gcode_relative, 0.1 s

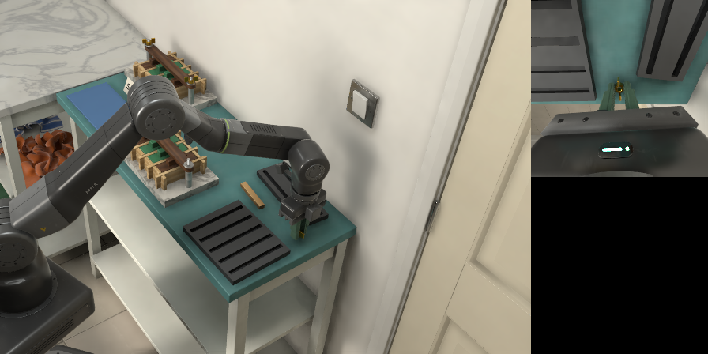R 567 -427 24, 0 0 -100, 98 -20 0, 16. Base. Camera -471 -981 1234, 63 40 -66, 59 -80 7

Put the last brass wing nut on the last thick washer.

G91 G1 X-2.2 Y14.3 Z10.3 A0.0 B0.0 C0.0 S7.6
